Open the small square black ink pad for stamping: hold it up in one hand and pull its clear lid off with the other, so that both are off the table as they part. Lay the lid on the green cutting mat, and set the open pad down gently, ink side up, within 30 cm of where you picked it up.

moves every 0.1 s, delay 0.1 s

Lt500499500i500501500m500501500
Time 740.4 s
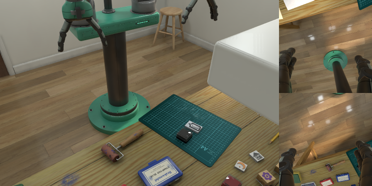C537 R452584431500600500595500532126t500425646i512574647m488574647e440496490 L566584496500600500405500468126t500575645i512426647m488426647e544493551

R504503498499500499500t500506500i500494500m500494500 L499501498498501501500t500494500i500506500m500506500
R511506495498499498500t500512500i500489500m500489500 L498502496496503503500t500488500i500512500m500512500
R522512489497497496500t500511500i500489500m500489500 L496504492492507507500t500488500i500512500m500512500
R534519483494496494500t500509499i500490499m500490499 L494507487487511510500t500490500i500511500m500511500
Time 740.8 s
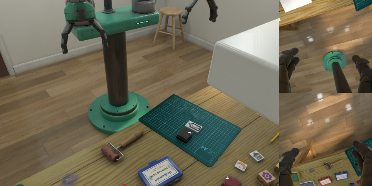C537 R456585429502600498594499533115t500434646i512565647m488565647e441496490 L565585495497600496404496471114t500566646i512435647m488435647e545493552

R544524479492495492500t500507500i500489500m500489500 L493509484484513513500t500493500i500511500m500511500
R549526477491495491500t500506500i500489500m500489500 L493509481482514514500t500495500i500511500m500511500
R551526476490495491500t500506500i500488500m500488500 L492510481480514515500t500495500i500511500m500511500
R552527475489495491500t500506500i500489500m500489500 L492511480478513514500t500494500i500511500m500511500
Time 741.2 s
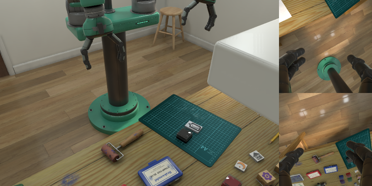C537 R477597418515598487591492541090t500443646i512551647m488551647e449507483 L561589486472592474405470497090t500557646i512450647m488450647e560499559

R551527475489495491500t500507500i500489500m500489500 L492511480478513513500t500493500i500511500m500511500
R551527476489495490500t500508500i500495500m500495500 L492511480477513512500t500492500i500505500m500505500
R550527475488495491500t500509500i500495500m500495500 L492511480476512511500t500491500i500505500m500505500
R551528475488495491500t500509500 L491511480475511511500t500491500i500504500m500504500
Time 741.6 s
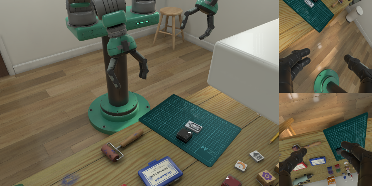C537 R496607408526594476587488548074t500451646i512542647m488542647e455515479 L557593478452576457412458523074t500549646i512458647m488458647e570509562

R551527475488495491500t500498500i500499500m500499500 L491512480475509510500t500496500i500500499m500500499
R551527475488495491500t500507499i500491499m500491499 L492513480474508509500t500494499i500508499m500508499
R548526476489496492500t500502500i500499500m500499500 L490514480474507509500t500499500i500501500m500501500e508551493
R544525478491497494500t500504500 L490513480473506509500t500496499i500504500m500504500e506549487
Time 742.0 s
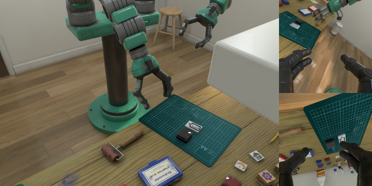C537 R517618397538586466582486556063t500457646i512537646m488537646e464531473 L552597469435549442424459550062t500542646i512463646m488463646e577530563

R538524482493498495500t500502500 L492512480474505508500t500498500i500498500m500498500e503549483
R531521485 L493510480474503507500e498549480
R522518489 L491511481475502507500i500498500m500498500e496549478
R516511493 L490511482475501507500e495549476
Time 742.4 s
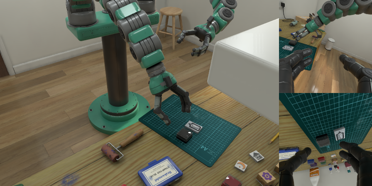C537 R533629389543582461580487559062t500460646i512539647m488539647e473551467 L548601460427514433432475569060t500539645i512462646m488462646e577555553

R509508496 L491511481475500507500e494550474
R505502497 L491510481476500507500e493551471
L491511483478500506500e493550471
L492509487483500505500e492541478
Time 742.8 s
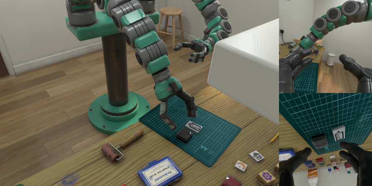C537 R535631388543581460580487559062t500460645i512539647m488539647e475554467 L544605453427487433434492574060t500539645i512462646m488462646e575571545

L495506492488499504500
L497502496
R499500499 L498501498498500501500
hold
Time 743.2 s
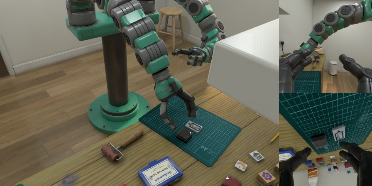C537 R535631387543581460580487559062t500460645i512539647m488539647e475554467 L543606450428474436433500575060t500539645i512462646m488462646e572584538

R500500500 L500501500
R501500500t500503500i500497500m500497500
R500502497t500504500
R500506493t500515497i500489498m500489498
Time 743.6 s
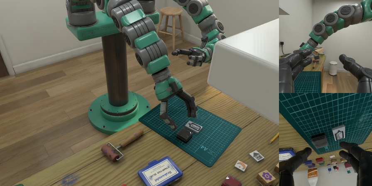C537 R535631387543581460580487559060t500461646i512538647m488538647e475554467 L543606450428474436433500575060t500539645i512462646m488462646e572584538

R501511489500499500500t500501500i500499500m500499500
R502515488t500512498i500490499m500490499
R503513489t500496501i500502501m500502501
R504514493t500502501i500498501m500498501
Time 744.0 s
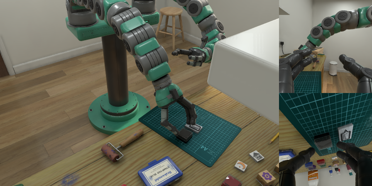C537 R535636383543581461579487560043t500471644i512531646m488531646e474562464 L543606450428474436433500575060t500539645i512462646m488462646e572584538

R504509495t500503501i500496500m500496500
R503506498t500504501i500495500m500495500
Rt500505500i500494500m500494500
Rt500505500i500495500m500495500
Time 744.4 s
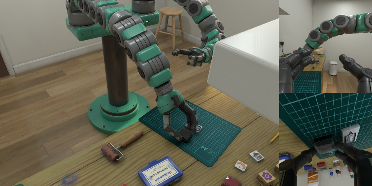C537 R537639381543581461579487560038t500473646i512528647m488527647e475571462 L543606450428474436433500575060t500539645i512462646m488462646e572584538

Rt500501500i500499500m500495500
Rm500498500
R500501499t500513496i500489497m500490497
Rt500526490i500480494m500482494
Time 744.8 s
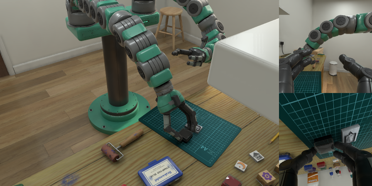C537 R537639381544581461579487560036t500473646i512527647m488525647e475570462 L543606450428474436433500575060t500539645i512462646m488462646e572584538

Rt500533484i500474490m500475490
Rt500531485i500475491
Ri500474491m500474490
R500499500i500473490m500473489
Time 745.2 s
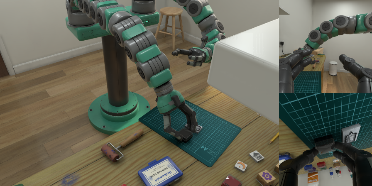C537 R537639381544581461579486560032t500477644i512526647m488525647e475571462 L543606450428474436433500575060t500539645i512462646m488462646e572584538

R500496500t500529487
R500489502501500499500
R498483507503500497500
R495478514506501492500
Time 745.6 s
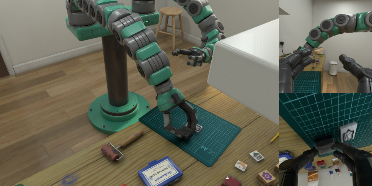C537 R537636381545581461579485559032t500477644i512526647m488525647e475569462 L543606450428474436433500575060t500539645i512462646m488462646e572584538

R491475524511503487500
R487473531516504483500
R485473536518504481500
R485474538519504479500
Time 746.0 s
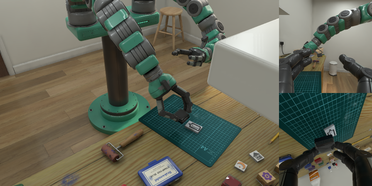C537 R533626393559576471576460551031t500477644i512526647m488525647e465552464 L543606450428474436434500575060t500539645i512462646m488462646e572584538

R484474539520505478500
R485473539520505478500 L499499499500501500500
R486474540520504478500 L497499498500502500500
R487475540520503479500 L494498496500504500500
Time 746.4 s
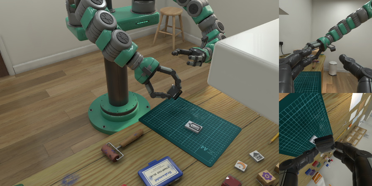C537 R526614412581556484558423527031t500477644i512526647m488525647e449537470 L542606449427474437435500576060t500539645i512462646m488462646e572584537

R486474539520503478500 L490497493500506500500
R487475538519503478500 L487496491500508500500
R487479536519503480500 L486494490500508500500
R490481531515501483500 L488495492500507500500
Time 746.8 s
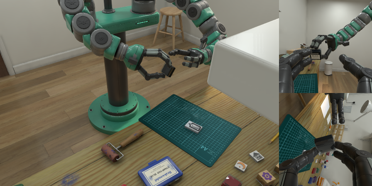C537 R522605427593535489535407505031t500477644i512526647m488525647e437535473 L538605446421474444442500582060t500539645i512462646m488462646e572586533

R492485521511501488500 L492498495500505500500
R495493512507500493500 L495500497
R498497504 L498499499500501500500
hold
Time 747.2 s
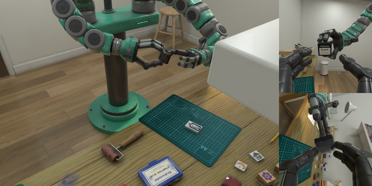C537 R519599435597521490521403491031t500477644i512526647m488525647e428536476 L534604445418474450448500585060t500539645i512462646m488462646e571589529

R500500500500499499500
hold
hold
L497499497501499501500t500499500
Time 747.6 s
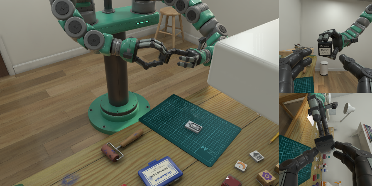C537 R519599435597521491520402491031t500477644i512526647m488525647e428536475 L534604445418474450448500585060t500539645i512462646m488462646e571589529

L493498495501499502500t500491499i500506500m500506500
L488496492501499503500t500498500i500502500m500502500
L484496491502499504500t500494500i500505500m500505500
L484496491t500484497i500514498m500514498
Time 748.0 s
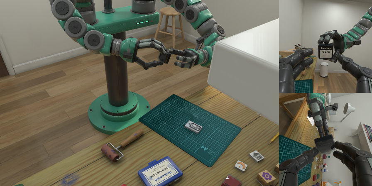C537 R519599435597521491520402491031t500477644i512526647m488525647e428536475 L530602442419472448447496585052t500535645i512465646m488465646e568587527

L487496492t500496500i500503500m500503500
Rt500528488m500472488 L492497494t500487497i500510498m500510498
L495498496t500503501i500498501m500501501
L497499497t500502501m500503501
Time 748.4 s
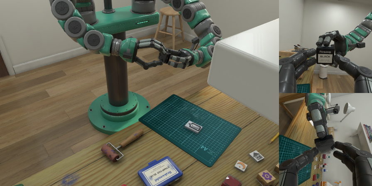C537 R519599435597521491520402491031t500477644i512526647m488525647e428536475 L526601439420472448447496584036t500526644i512472646m488473646e565586525

Lt500491498i500506499m500506499
Lt500477493i500517496m500515496
L499500500500500501500t500468486i500524492m500522492
Lt500470487i500522493
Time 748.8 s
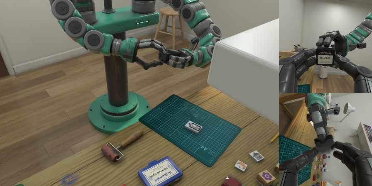C537 R519599435597521491520402491032t500477644i512526647m488525647e428536475 L525601439420472448447496584034t500525645i512474646m488474646e565586525

Lt500469486i500524492m500524492
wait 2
R499500500 L501500500
R498500499
R495499497 L503501501
R492498494 L505502503
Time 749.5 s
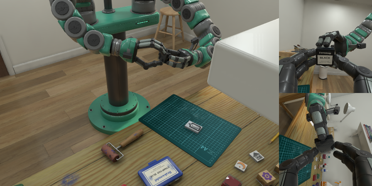C537 R519599435597521491520402491032t500477644i512526647m488525647e428536475 L525601439420471448447495584034t500525645i512474646m488474646e565586525

R490498491499500502500 L506502505
R490500489498500504500 L506502505500501499500
R494505484496500509500 L504501505499504498500
R499513479493500515500 L502499505499506498500
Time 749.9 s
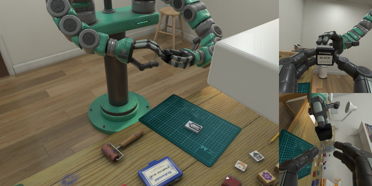C537 R515599429596527491527404494032t500477644i512526647m488525647e427534474 L528601441418472450448496586034t500524644i512474646m488474646e567587526

R505521475490500520500 L499499505499507498500
R509525473488499524500 L498498505498507498500
R510527472487500526500 L498498503498505498500
R511526472486500527500 L500498502499503499500
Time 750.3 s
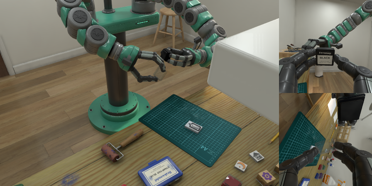C537 R517610418583555487556418509032t500477644i512526647m488525647e440531472 L527601443413474458456500590034t500524644i512474646m488474646e569590525

R511527472485500527500 L499499501500502499500
R511528472485500526500t500527489i500471489
R511529474486500526500t500523490i500465487m500497500
R512526474486501525500
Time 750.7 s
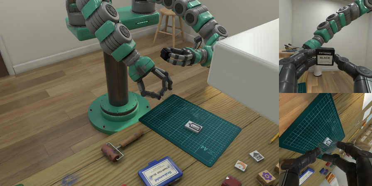C537 R520622407561576477580444522016t500482644i512531648m488498636e454533472 L527601443412475459458500591034t500524644i512474646m488474646e569590524

R513525475486500523500
R512526477487500521500
R509523481489500518500
R507522486491500514500t500519492i500467489 L500500500
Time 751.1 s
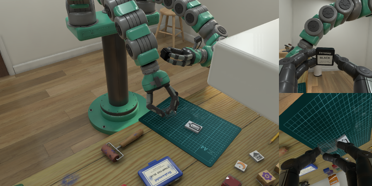C537 R524633397533587464593477530017t500482644i512531648m488501638e469545472 L527601443412474459458500591034t500524644i512474646m488474646e569590524

R504517490494500508500t500509497i500484496
R502516496497501503500t500499500i500500501
R500511500i500501500m500501500
R500506501t500499500i500501500m500502500
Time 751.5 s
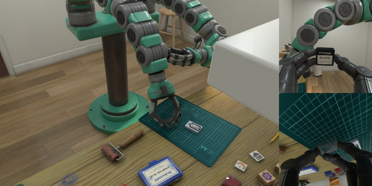C537 R525640393524588458595489531019t500480644i512533648m488501639e475554471 L527601443412474459458500591034t500524644i512474646m488474646e569590524

R499503500t500498499i500501499m500503500
Rt500497500i500503500m500505501
Rt500488501i500508499m500521506
Ri500506499m500524507
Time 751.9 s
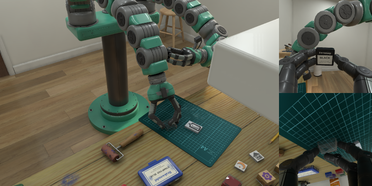C537 R525641393524587458595489530029t500476644i512536648m488508640e476554471 L527601443412474459458500591034t500524644i512474646m488474646e569590524

Ri500502499m500522506
Ri500497500m500514503
Ri500495499m500508501
Rt500496501i500499500m500507501
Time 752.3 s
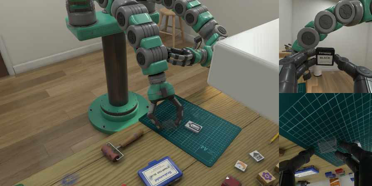C537 R525641393524587458595489530049t500468645i512537647m488530646e476554471 L527601443412474459458500591034t500524644i512474646m488474646e569590524

R500497500t500494500m500507500
R500492500i500501500
R499485503501499498500t500497500
R497478507504498495500
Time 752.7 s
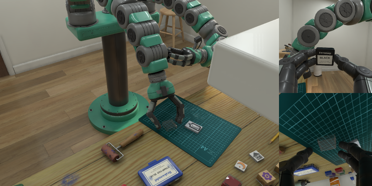C537 R525639393524587458595488530057t500462645i512537647m488536646e476553471 L527601443412474459458500591034t500524644i512474646m488474646e569590524

R493473514508496490500
R491469522512494485500
R487466526515493480500e459468496
R486467530517492478500e457472492
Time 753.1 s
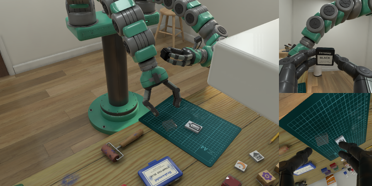C537 R521626403545585473587465534058t500462645i512537647m488537646e463539472 L527601443412474459458500591034t500524644i512474646m488474646e569590524

R488463531517491476500
R488465532518491476500 L500500500
R488465532518490476500
R488466531518490476500 Lt500470486i500523493m500525491
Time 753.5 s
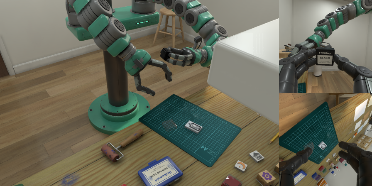C537 R517612415571571494569434531058t500462645i512537647m488537646e449532470 L527601443412474459458500591034t500524644i512474646m488474646e569590524

R489467530518490476500
R489471531518491477500
R493480530516491479500
R497489528514492481500
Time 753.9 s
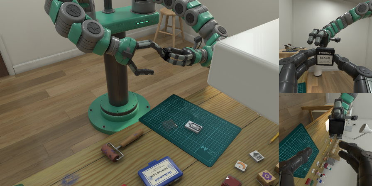C537 R513599429589543516539410519058t500462645i512537647m488537646e433533467 L527601444412474459458500591034t500524644i512473646m488474646e569590524

R500496522510494486500
R501500514507496491500
R502502506503497495500
hold
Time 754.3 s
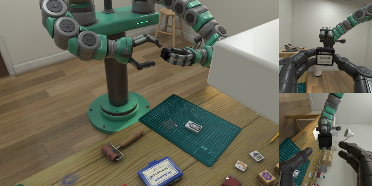C537 R514597437593523527521403510058t500462645i512537647m488537646e428541464 L527601443412474459458500591034t500524644i512473646m488474646e569590524

hold
hold
R503501502501500500500t500501500
R507502504t500505500i500496500m500496500
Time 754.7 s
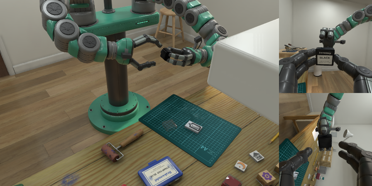C537 R514597438593523528521403509058t500462645i512537647m488537646e429542464 L527601443412474459458500591034t500524644i512473646m488474646e569590524

R512503506501500499500t500502500i500498500m500498500
R514504506502500499500t500503500i500497500m500497500
R514505507t500509498i500493499m500493499
R513504506t500502500i500498500m500499500
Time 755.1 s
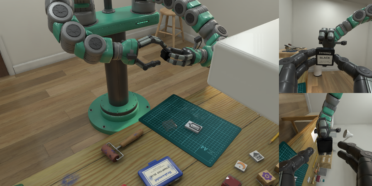C537 R520598440594521528520402507049t500467645i512533646m488533646e433543464 L527601443412474459458500591034t500524644i512473646m488474646e569590524

R509503504t500506499i500495499m500495499
R505502502t500502501i500497501m500497501
R503501501t500504501i500496501m500496501
Rt500503501i500496501m500496501
